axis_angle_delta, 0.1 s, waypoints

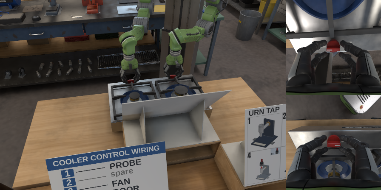R 504 -58 122, 1 1 -100, -65 76 0, 32, tips 19 -24 147, 18 24 147, -18 24 146, -18 -24 147. L 336 142 122, -1 0 -100, 58 -81 -1, 33, tips 18 24 146, 18 -25 146, -18 -25 147, -18 24 146. Base. Camera 1320 511 880, -64 -38 -66, -50 86 -1

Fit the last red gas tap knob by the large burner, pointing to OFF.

right position: 0.0 0.0 4.0; rotation: -0.53 0.77 -0.35 0.8; gripper: 5.4; thumb: -0.1 -1.3 0.0; index: 0.0 1.3 0.0; middle: 0.0 1.3 0.0; ring: 0.0 -1.3 0.0
left position: 0.8 0.0 3.5; rotation: 0.60 0.72 -0.34 0.1; gripper: 5.4; thumb: 0.0 1.3 0.0; index: 0.0 -1.3 0.0; middle: 0.0 -1.3 0.0; ring: 0.0 1.4 0.0
base: 0.0 0.0 -0.1
